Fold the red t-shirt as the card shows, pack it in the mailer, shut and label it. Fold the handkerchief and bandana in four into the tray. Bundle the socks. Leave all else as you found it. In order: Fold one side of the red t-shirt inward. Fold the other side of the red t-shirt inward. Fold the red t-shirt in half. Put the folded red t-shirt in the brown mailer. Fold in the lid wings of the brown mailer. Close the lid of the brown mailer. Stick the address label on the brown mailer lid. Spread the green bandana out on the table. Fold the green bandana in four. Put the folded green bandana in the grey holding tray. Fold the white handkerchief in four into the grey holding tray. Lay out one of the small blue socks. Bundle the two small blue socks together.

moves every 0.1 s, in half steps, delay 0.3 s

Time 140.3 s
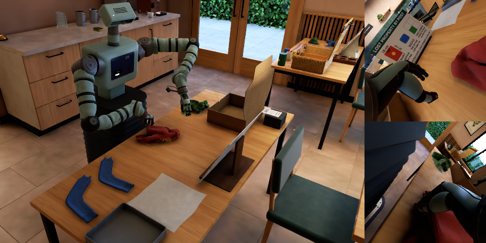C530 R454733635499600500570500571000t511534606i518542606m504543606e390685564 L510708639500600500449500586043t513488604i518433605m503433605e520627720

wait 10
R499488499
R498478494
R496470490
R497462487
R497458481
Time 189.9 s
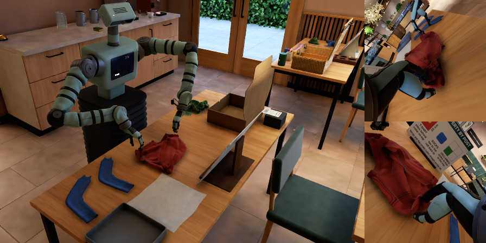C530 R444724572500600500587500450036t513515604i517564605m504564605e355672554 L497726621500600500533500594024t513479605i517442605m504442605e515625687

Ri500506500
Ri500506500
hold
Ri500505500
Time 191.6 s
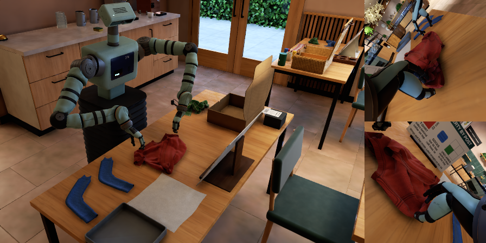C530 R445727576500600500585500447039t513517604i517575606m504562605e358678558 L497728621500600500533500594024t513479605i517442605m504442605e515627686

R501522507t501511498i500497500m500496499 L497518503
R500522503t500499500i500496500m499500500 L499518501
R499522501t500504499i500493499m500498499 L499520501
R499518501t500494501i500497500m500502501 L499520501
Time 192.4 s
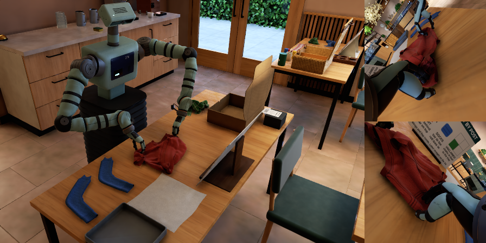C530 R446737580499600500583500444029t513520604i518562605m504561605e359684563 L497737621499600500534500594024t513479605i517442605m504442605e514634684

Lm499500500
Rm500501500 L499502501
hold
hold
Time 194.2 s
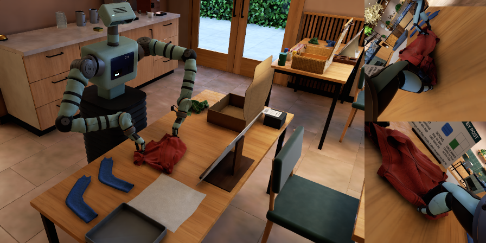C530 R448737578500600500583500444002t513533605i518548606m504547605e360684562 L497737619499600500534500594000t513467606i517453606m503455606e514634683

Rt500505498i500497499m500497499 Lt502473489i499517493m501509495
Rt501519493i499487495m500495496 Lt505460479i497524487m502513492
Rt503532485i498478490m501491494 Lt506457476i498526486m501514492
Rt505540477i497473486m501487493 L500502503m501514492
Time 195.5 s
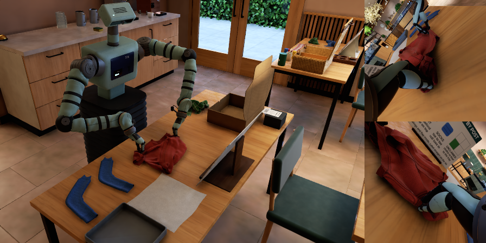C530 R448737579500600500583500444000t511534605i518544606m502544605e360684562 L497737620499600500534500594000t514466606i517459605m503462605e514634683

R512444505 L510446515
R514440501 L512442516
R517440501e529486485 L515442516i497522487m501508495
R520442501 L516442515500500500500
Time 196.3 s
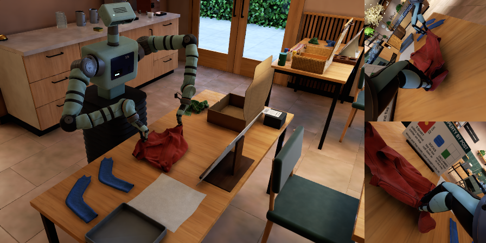C530 R455714578500600499583499444000t511535605i518544606m502544605e369681558 L504713625500600499534501594000t511458604i518460605m504463605e513610686

R534446496496500493500 L525448516496504493500e491462516
R536448495496500493500 L527448516496504493500m501508495e492462524
R536450492493502493500 L527450516496506493500t502509502i500497501m499491503e493468525
R537448491494502490500 L528450513495506491500t502510503m499491504e493472525
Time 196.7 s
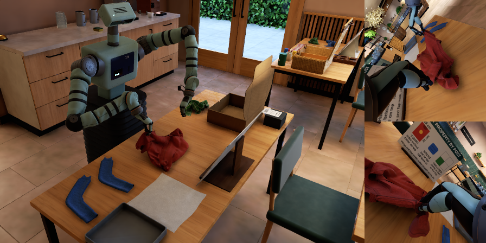C530 R463702577504600497583495444000t511535605i518544606m502544605e377678556 L510702628505600496536502593000t511453602i518462604m504467602e510599690

R536448489494500490500 L526450509495504491500e492472524
R533448489495500491500 L525448507495502491500t502497498i498507497m500495503e490472522
R533448489495500491500 L525448504494502490500t501500499i499505499m499495504e490474522
R530448489494500490500 L523448501494502490500t501503500i500502499m499494504e492480521
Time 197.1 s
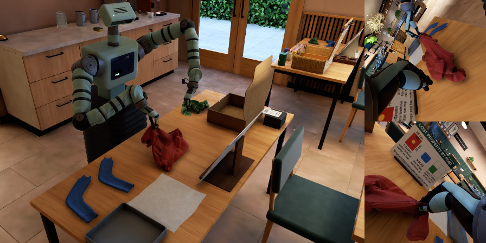C530 R470693575510599493582488444000t511535605i518543606m502544605e386675555 L516692630510599493540503592000t511455602i518459605m504466601e509592697

R528448486495500491500 L520448498495502491500t500506501i501499500m498492505e490480519
R526446485493500493500 L519446494496500493500t500508501i501498501e489480515
R525444486493500493500 L519446491496500493500t499507501i502498501e488480511
R523444487495500491500 L517446493495500491500t499505501e487480509
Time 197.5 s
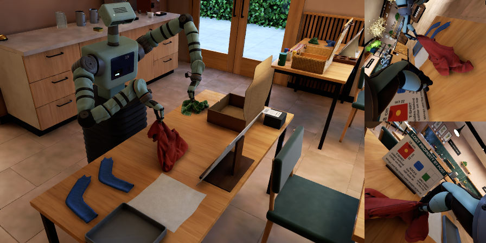C530 R478681571516598489581480444000t511535605i518543606m502544605e392671553 L521681630517598488541504591000t511456601i518460605m504468600e506586703

R523446487495500491500 L517446493495500491500t498504501i501499501m497492506e488482508
R522446486495500491500 L519446491495500491500t498504501e490484506
R522444486495500491500 L520446490493500493500i501499501e490486506
R523444487494500490500 L519446488493500493500t497505501i501498501m497491505e490488504
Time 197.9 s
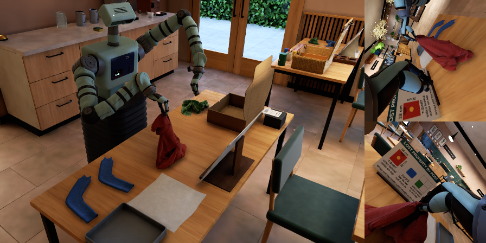C530 R484670568522596485579473445000t511535605i518543606m502544605e398666552 L526669628523596485542505591000t512457600i520460605m504468600e503581706

R525444486494500490500 L519446488495500491500i501498501e490488504
R524444484495500491500 L521444487495500491500t497505500e491490502
R521444487493500493500 L522444489495500491500t497504500i501499500m497492505e496494504
R521444487492500491500 L522444489494500490500e500498508
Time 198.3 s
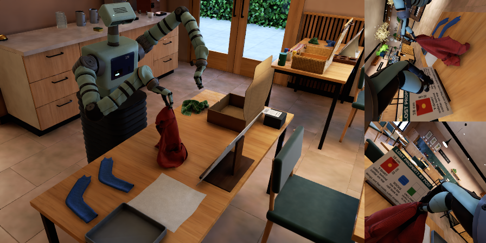C530 R491656564529594480577465447000t511535605i518543606m502544605e403660551 L532656625530593480542506591000t512457600i520460605m504468601e500577707

R522444486494500490500 L521444487492500491500t496504501e502502509
R522444486494500490500 L522444486492500491500i502497501m496491506e505506506
R521444487494500490500 L525444486494500490500e505506503
R521444487494500490500 L524446484495500491500t496504500e507508502
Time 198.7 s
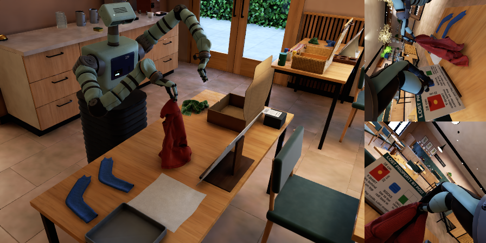C530 R496644560535591476575458449000t511535605i518543606m502544605e407654551 L537644622536590475543508590000t512457599i521461605m504469600e499576710

R519446488494500490500 L521448487493500493500t495504500e507508499
R515454490495500491500 L519454488493500493500e506508498
R510464491496500493500 L513462491496500493500e507508496
R507472493496500496500 L509472492498498494500i502497501e506508495
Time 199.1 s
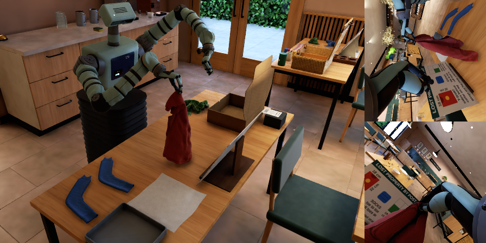C530 R501634557540587472572451451000t511535605i518543606m502544605e411648551 L543634618541587472543509590000t513457599i521460605m504469601e500577711

R501482499497500497500 Le504506496
L499494501
Lt494505501
hold
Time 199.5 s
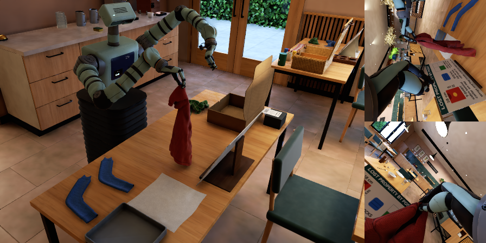C530 R503628555543585470570448452000t511535605i518543606m502544605e413645551 L545628616544585471543509590000t513457598i523458605m504468601e501578711

hold
hold
Li499500500
Li498501500
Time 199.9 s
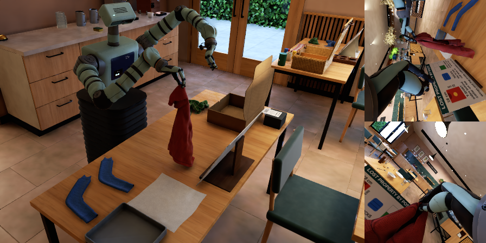C530 R503628555543585470570447452000t511535605i518543606m502544605e413645551 L545628617544585470543509590000t512457598i523457606m503464604e501578711

hold
Li498502499
hold
Lt496504501m499498500
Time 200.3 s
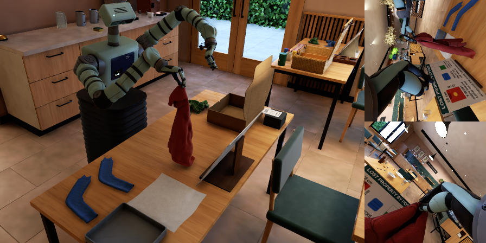C530 R503628555543585470570447452000t511535605i518543606m502544605e413645551 L545628616544585470543509590000t511458598i522458606m502462605e501578711

hold
hold
hold
hold
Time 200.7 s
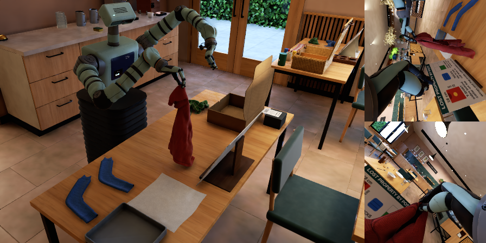C530 R503628555543585470570447452000t511535605i518543606m502544605e413645551 L545628616544585470543509590000t511458598i520460605m502462605e501578711

Lm499499501
hold
hold
hold
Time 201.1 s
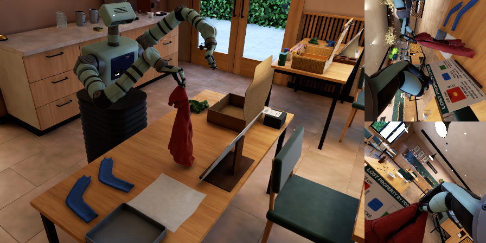C530 R503628555543585470570447452000t511535605i518543606m502544605e413645551 L545628616544585470543509590000t511458598i520460605m502462605e501578711

Li501499500
hold
hold
L496500498499502501500m500499500
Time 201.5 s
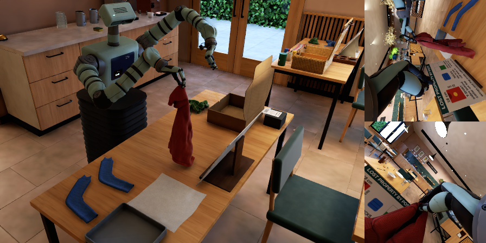C530 R503628555543585470570447452000t511535605i518543606m502544605e413645551 L545628616544585470543509590000t511458598i521460605m502462605e501578711

L491510492497502505500
L483524483495500512500
R497498500 L472542474493500519500
L461556465490502528500
L451568460485500537500
L444576459483498544500i501498501
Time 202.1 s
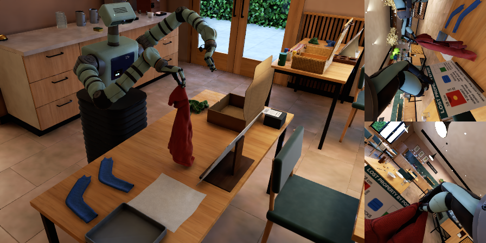C530 R503628555543585470570447452000t511535605i518543606m502544605e413645551 L543633613538587468543514589000t511458598i521460605m502462604e504581709

L440580460483494553500m500499500
L437578465481488560500
L439574471479484564500
L446570481480480568500i499500500
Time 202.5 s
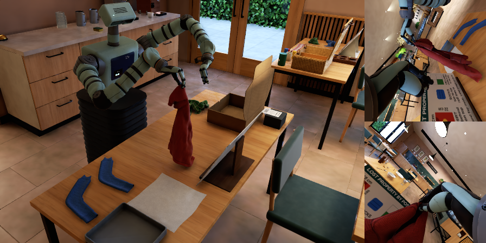C530 R503629555543585470570447452000t511535605i518543606m502544605e413645551 L531649604511591459534535587000t511458598i521460605m502462604e513597706

L457564490483474571500
L469558501487470573500
L482554513489468572500i500501500
L496550522490466570500
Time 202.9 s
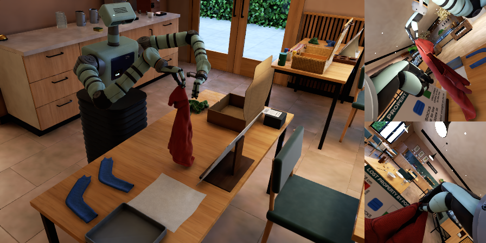C530 R503629555543585470570447452000t511535605i518543606m502544605e413645551 L517666597474580447498555584000t511458598i521458605m502462604e520622709

L507548532493466568500
L515548541495468563500
L517546546497470556500
L520544549499472549500
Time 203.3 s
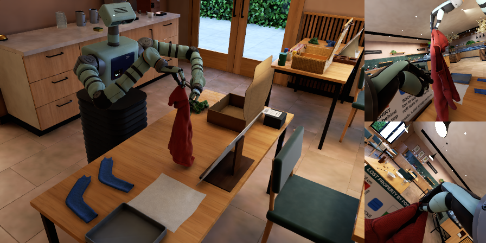C530 R503629555543585470570447452000t511535605i518543606m502544605e413645551 L514677600452556432450546574000t511458598i521459605m502462604e518649719

L518538548499474544500i499501500
L514532543499478535500
L511524536500484527500
L508516527500490518500
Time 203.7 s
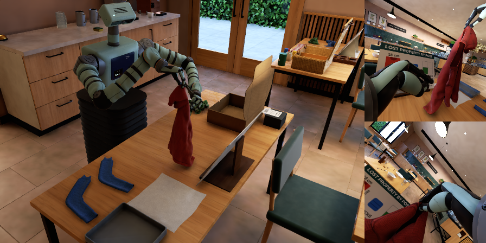C530 R503629555543585470570447452000t511535605i518543606m502544605e413645551 L519687610449534421421519558000t511458598i521459605m502462604e510666730

L503508516501494510500
hold
hold
hold
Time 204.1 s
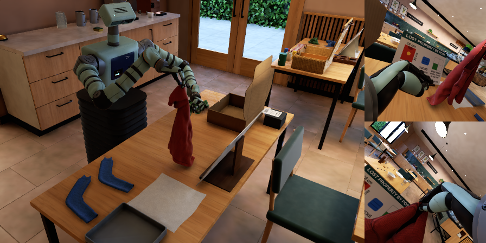C530 R503629555543585470570447452000t511535605i518543606m502544605e413645551 L522692617453525415413503549000t511458598i521459605m502462604e505671736

hold
hold
hold
L496496498
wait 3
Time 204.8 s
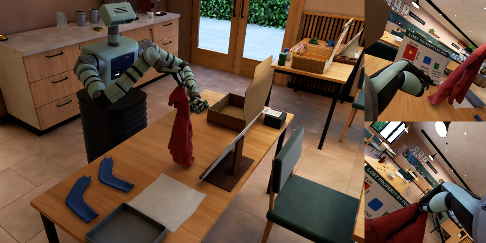C530 R503629555543585470570447452000t511535605i518543606m502544605e413645551 L522692617453525415413502549000t511458598i521459605m502462604e505671736

R493496504 L493500498t495507502i500498501m500497501
R490498506 L489502494t495518504i502489502m499488502
R487500509 L484506491t495530503i502477503m498478502
R482502510 L481510488t495532502i502477502m499476502
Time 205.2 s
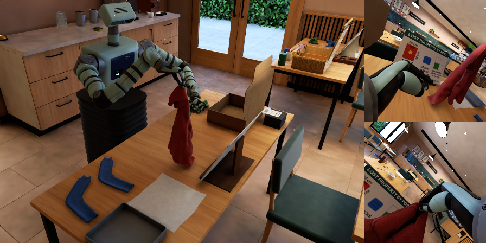C530 R503629555543585470570447452000t511535605i518543606m502544605e413645551 L521692617453525415413502549000t511458598i521459605m503461604e505672736

R479502513 L477510486t499520500i499482500m500487499
R478504514 L474512483t500509501i498490499m502490499
R476504516 L474514483t502501501i498496498
R478502514 L474514483t503499501i497499499
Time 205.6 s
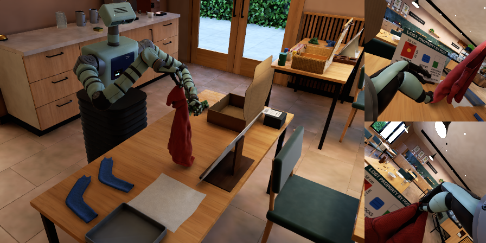C530 R500630558543585470570447452000t511535605i518543606m502544605e411647551 L518695614453525415413502549039t507488601i522435608m501439606e502677733

R478504514 L474514483499498501500t503500501i498500499
R478504514 L474514483m500499500
R478502514 L476512482t502500501
R479502516 L474514483i499500500
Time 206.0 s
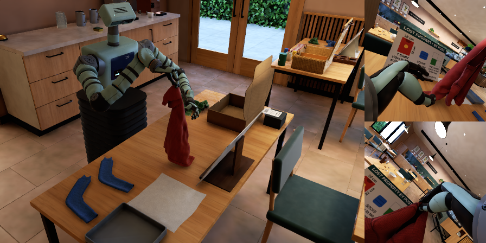C530 R495631561543585470570447452000t511535605i518543606m502544605e409649550 L512699609453524415412502548045t510490603i519431606m503433605e497684730

R479504516 L474514483
R478504514 L474512483t501500501
R479502513 L478512485t501500501i500501499
R482502513 L480510486t501499501i500501499m501499500
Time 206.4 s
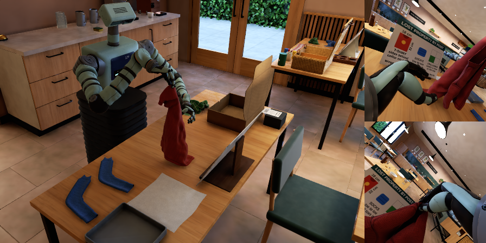C530 R491633564543585470570447452000t511535605i518543606m502544605e408650550 L507702605453524415412502548046t511490603i518431606m503432605e492690726

R485500510 L484506491
R490500506 L489504494
R494498505 L493502498t501500500
hold
